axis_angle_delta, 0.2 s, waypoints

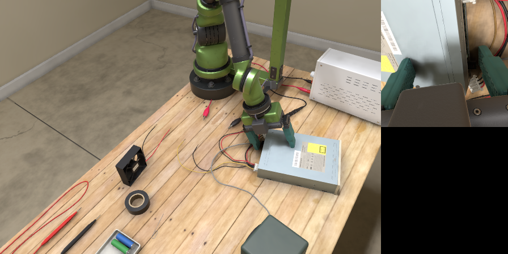R 166 316 796, -11 35 -93, 29 -89 -37, 88. Camera 704 532 1444, -51 -49 -71, -61 79 -11

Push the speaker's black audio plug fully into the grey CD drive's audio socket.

position: -0.1 0.1 -0.6; gripper: 7.7
